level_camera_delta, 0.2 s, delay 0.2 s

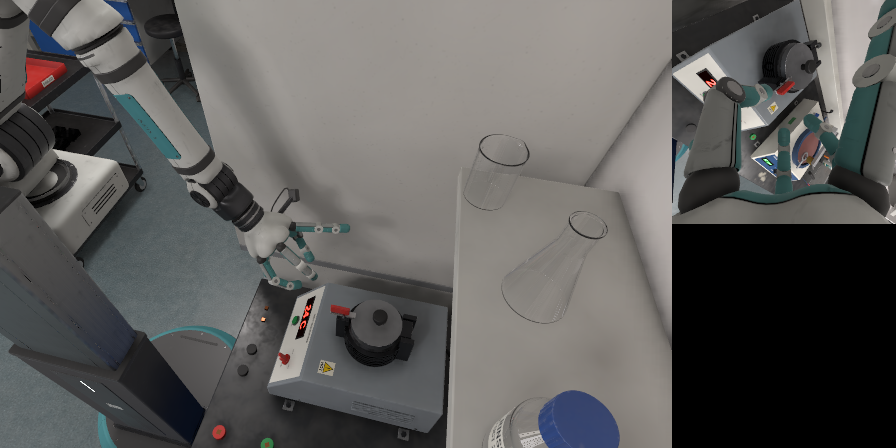R -48 685 463, 65 73 -22, -11 -20 -97, 54, tips 0 -35 147, 113 -37 129, 21 28 147, -21 28 147, -113 -37 129. Camera 1856, 2 76 65, 100 -2 0

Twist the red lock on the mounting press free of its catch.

R517539479513512492499t500500500i500500500m500500500r500500500l500500500
